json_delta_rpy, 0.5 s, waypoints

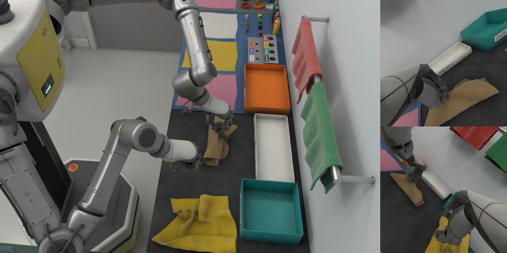R 547 -180 143, 5 1 -100, 97 24 5, 24, tips 14 23 134, 16 78 135, 7 47 81, -11 43 71. L 645 42 61, 2 0 -100, -100 2 -2, 0, tips 18 -48 132, 25 -61 136, 6 -58 134, -11 -69 130. Base. Camera 608 -766 1036, -5 64 -77, 100 7 0

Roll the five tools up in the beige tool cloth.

{"right": {"position": {"x": -7.8, "y": -2.6, "z": 0.0}, "rotation": {"roll": -0.1, "pitch": 0.0, "yaw": -0.7}, "thumb": {"thumb_x": 0.1, "thumb_y": -0.2, "thumb_z": 0.0}, "index": {"index_x": -0.1, "index_y": 0.1, "index_z": 0.0}, "middle": {"middle_x": 0.0, "middle_y": -0.1, "middle_z": 0.0}, "ring": {"ring_x": 0.0, "ring_y": 0.3, "ring_z": -0.5}}, "left": {"position": {"x": 18.0, "y": 1.3, "z": -10.0}, "rotation": {"roll": 0.0, "pitch": -0.3, "yaw": 0.1}, "thumb": {"thumb_x": 0.5, "thumb_y": -12.2, "thumb_z": -5.9}, "index": {"index_x": -2.1, "index_y": 13.6, "index_z": -5.1}, "middle": {"middle_x": 0.0, "middle_y": 3.8, "middle_z": -1.9}, "ring": {"ring_x": 0.0, "ring_y": 0.1, "ring_z": 0.0}}, "base": {"forward": 0.0, "left": -0.1, "turn_left": 0.0}}
